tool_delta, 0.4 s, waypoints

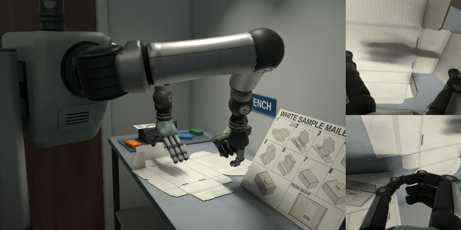R 208 422 1199, -2 94 35, -51 -31 80, 0, tips 0 -1 144, 23 11 108, 0 12 109, -23 11 108. L -25 456 1380, 5 100 7, -54 -3 84, 126, tips 0 102 125, 23 -102 129, 0 -103 129, -23 -102 129. Base. Camera 1391, 0 21 98, 100 0 0

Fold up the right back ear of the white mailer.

R506484546501499500501t500500500i500500500m500500500r500500500 L505489555501500501500t500500500i500500500m500500500r500500500 B500500500
